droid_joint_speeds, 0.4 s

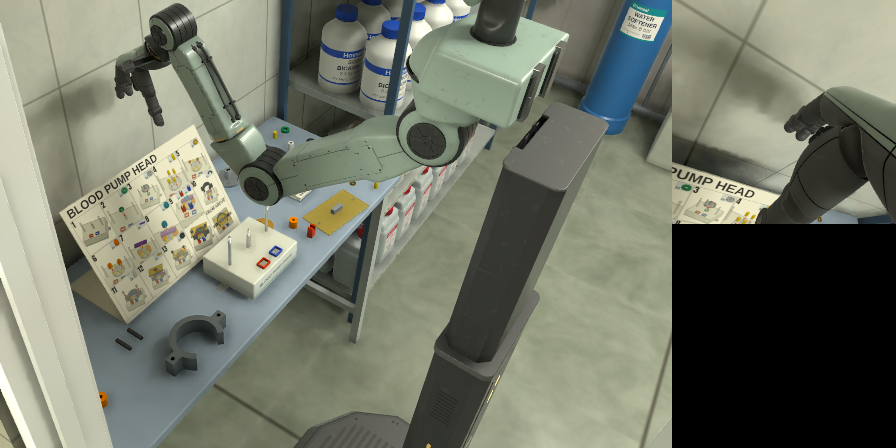R joints -8 46 102 -13 -112 11, 734 71 433, 0 0 -100, 98 -19 0, 115, tips 19 -13 148, 27 125 149, 5 126 150, -16 126 145. Torso joints 784. Base. Camera -243 896 1257, 35 -64 -68, -83 -56 10

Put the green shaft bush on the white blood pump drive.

[0.00, 0.00, 0.01, 0.00, 0.00, 0.00, 0.00, 0.000, 0.000, 0.000, 0.000, 0.000, 0.000, 0.000, 0.000, 0.000, 0.000, 0.000, 0.000, 0.000, 0.000, 0.000, -0.044]
